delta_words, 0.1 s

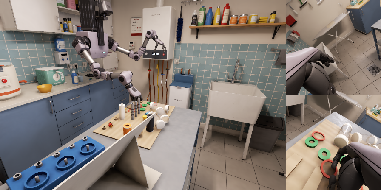R -52 448 1106, -6 98 19, 90 13 -42, 6, tips 15 31 108, 22 62 110, 5 43 74, -11 40 66, -27 38 60. L 195 73 1760, 0 100 0, -90 0 44, 96, tips 15 12 123, 26 -105 124, 5 -106 125, -16 -106 122, -40 -102 103. Base. Camera 496, 0 33 94, 100 -1 0

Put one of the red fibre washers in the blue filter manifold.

R right 1 down 5 tipaway 0 open 1t500500500i500500500m500500500r500500499l500500499 L right 0
